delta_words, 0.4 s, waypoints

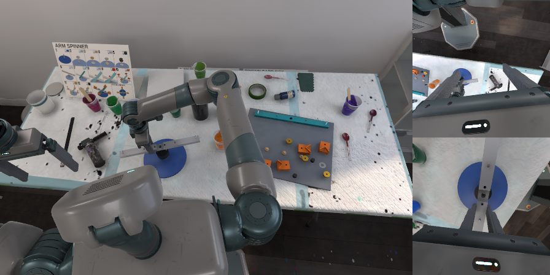R -315 979 541, 0 100 0, 19 0 -98, 30. L -473 614 277, 0 100 0, -98 0 -18, 128. Base. Camera 1098, -6 86 51, 100 7 0

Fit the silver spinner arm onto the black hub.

R down 12 tipaway 0 close 30 L right 0 tipaway 0 B500500500
